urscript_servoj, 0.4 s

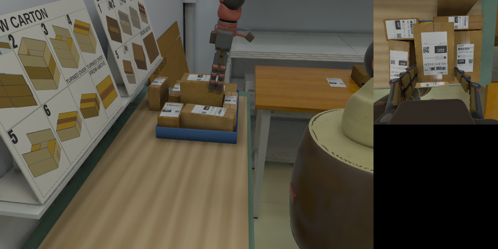R joints 46 -3 49 90 8 39 -49, 418 -361 152, 13 -1 -99, -6 -100 1, 97. Torso joints 252. Camera 409 708 542, 10 -88 -47, -99 -10 -1
servoj([0.7974, -0.0550, 0.8509, 1.5661, 0.1391, 0.6769, -0.8468])
rq_move(68)
set_torso([0.252])

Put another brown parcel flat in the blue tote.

servoj([0.7979, -0.0495, 0.8720, 1.5741, 0.1496, 0.6322, -0.8594])
rq_move(89)
